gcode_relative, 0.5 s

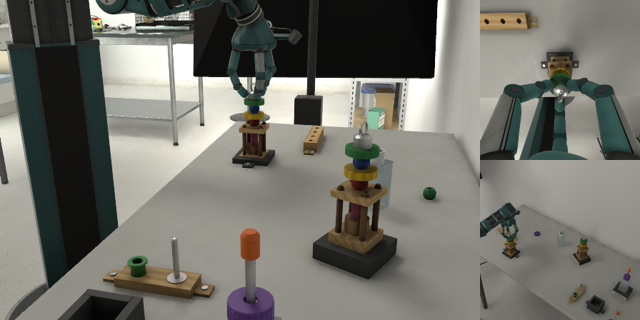R 401 346 162, 1 0 -100, 26 -96 1, 27, tips 0 -22 152, 19 11 152, -18 11 153. Base. Camera 1336 -190 372, -83 44 -33, 47 88 -1

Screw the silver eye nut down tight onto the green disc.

G91 G1 X0.2 Y0.6 Z0.1 A0.0 B0.0 C51.9 S29.3
M100 (thumb) 0.0 -1.3 1.1
M100 (index) 0.8 0.0 1.0
M100 (middle) -0.8 1.0 0.0
